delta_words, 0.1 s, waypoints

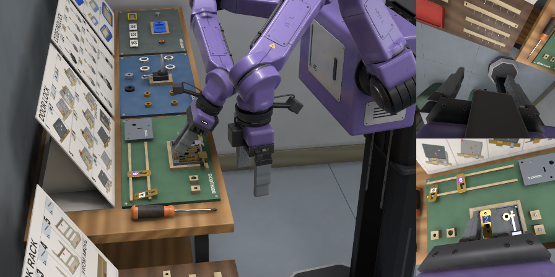R -85 943 1546, -55 84 -6, -12 0 99, 25. L 75 750 1115, 0 100 0, -27 0 96, 94. Base. Camera 993, -1 51 86, 100 1 0

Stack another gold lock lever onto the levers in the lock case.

R down 4 tipaway 0 close 25 L right 0 B500500500
